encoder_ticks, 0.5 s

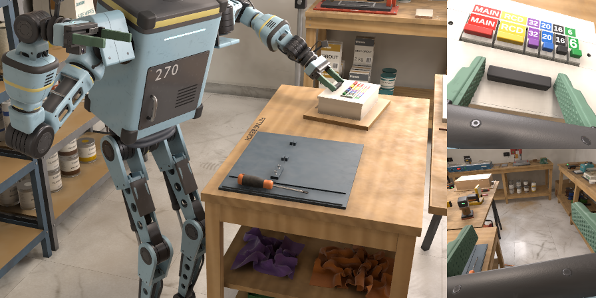R joints 34 54 52 129 -88 79 -6, 372 -436 1332, 91 40 -7, 41 -90 15, 110. L joints 113 128 -121 124 -147 19 46, 309 598 949, 80 20 -57, 25 -97 1, 80. Torso joints 472. Base. Camera 1457 -1217 1678, -62 65 -43, 73 69 -1
2438,2662,2644,3511,1042,2952,1980,110,3329,3503,676,3463,371,2268,2573,80,472,0,0,2048

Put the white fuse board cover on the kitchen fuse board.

2438,2662,2644,3511,1042,2952,1979,110,3279,3505,745,3487,416,2279,2566,81,472,0,0,2048
